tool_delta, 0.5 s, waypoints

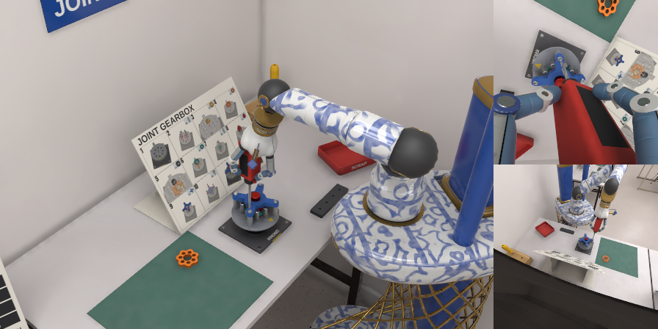R 5 899 1119, -21 96 18, -71 -28 65, 41, tips 0 -27 145, 27 15 146, -24 14 146. Base. Camera 1148, 0 62 78, 100 0 0

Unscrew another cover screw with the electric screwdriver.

R501497503499499501485t500532483i460477472m538479473 B500500500
